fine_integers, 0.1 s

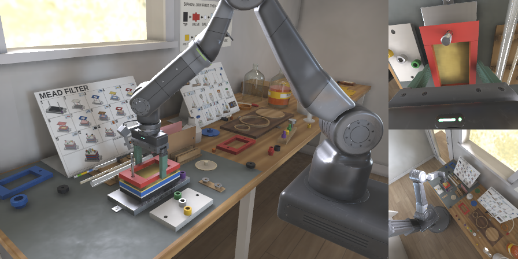R 526 261 80, 0 0 -100, 100 0 0, 95. Base. Camera -80 817 522, 58 -73 -36, -78 -63 3
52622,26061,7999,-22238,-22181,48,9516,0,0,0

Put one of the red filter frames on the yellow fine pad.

52622,26038,7225,-22230,-22167,-86,8197,-6,14,0
